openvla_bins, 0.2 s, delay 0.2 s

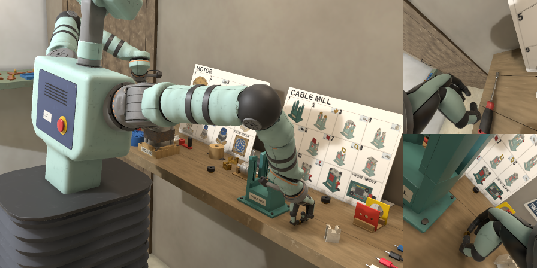R 275 250 1240, -5 95 31, 82 -14 56, 2, tips 14 27 91, 15 47 92, 5 36 62. L -244 -144 1846, -6 95 31, 13 32 -94, 9, tips 15 -24 91, 14 -55 92, 5 -36 62. Base. Camera 612, 6 -95 -32

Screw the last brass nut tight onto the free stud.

128 127 127 128 128 128 0 128 129 128 128 127 128 128 128 127 128 128 128 128 128 128 29 128 128 128 128 128 128 128 128 128 128 128 128
